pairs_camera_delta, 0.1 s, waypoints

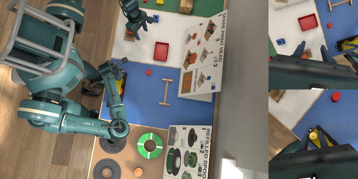R -83 -100 1354, 23 -3 97, 72 68 -15, 33. L 39 -292 1288, 27 41 87, -63 76 -17, 54. Base. Camera 1368, 1 -22 -98

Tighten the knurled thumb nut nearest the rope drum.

R: position x=+0 y=-2 z=+2 rotation rx=-7.8 ry=-7.5 rz=+1.6 | L: position x=+0 y=+0 z=+0 | base forward=+0 left=+0 turn_left=+0.0
